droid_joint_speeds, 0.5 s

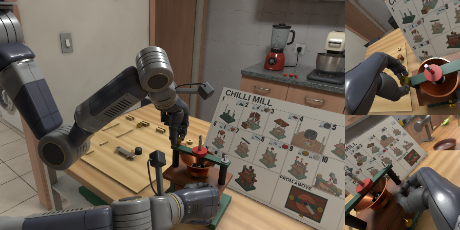R joints 66 -19 -62 98 37 -32 16, 513 -37 986, 44 80 -41, 88 -48 1, 0, tips 19 44 121, 18 54 123, 6 44 69, -10 40 61, -21 40 55. L joints -38 37 7 93 -45 -115 58, 483 73 1068, 0 -1 -100, -64 -77 1, 17, tips 14 -30 124, 24 -63 125, 6 -62 125, -10 -41 58, -22 -41 53. Torso joints 703. Base. Camera 270 -473 1392, 31 86 -40, 94 -33 3

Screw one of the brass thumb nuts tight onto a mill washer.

[0.00, 0.00, 0.00, 0.00, 0.00, 0.00, 0.00, 1.00, -0.001, -0.020, 0.007, -0.003, 0.019, 0.006, 0.000, 0.000, -0.002, -0.002, 0.003, -0.002, -0.002, 0.002, -0.004, 0.18, -0.29, 0.10, 0.49, 0.76, 0.47, -1.25, 0.98, 0.000, 0.000, 0.000, 0.000, 0.000, 0.000, 0.000, 0.000, 0.000, 0.000, -0.002, -0.002, -0.001, -0.003, -0.005, 0.000, 0.000, 0.000, 0.000]
